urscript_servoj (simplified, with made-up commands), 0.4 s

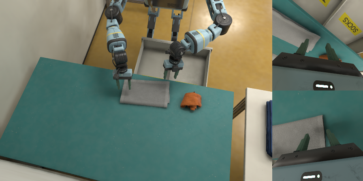R joints 113 11 -82 38 75 -61 21, 786 -153 889, 47 13 -87, 14 -99 -8, 58. L joints 118 24 -91 78 74 -73 -103, 666 116 893, 36 -6 -93, -32 93 -18, 58. Torso joints 378. Base. Camera 1339 85 2106, -41 -12 -91, -19 98 -4
right: servoj([1.9744, 0.1975, -1.4272, 0.6575, 1.3126, -1.0665, 0.3619])
right: rq_move(121)
left: servoj([2.0543, 0.4155, -1.5957, 1.3536, 1.2849, -1.2675, -1.7951])
left: rq_move(121)
set_torso([0.378])
set_base([0.000, 0.000, 0.0000])

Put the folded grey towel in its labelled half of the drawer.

right: servoj([1.9745, 0.1992, -1.4274, 0.6608, 1.3122, -1.0668, 0.3636])
left: servoj([1.9931, 0.2759, -1.5507, 0.9590, 1.2657, -1.0186, -2.3151])
set_base([0.000, 0.000, 0.0001])
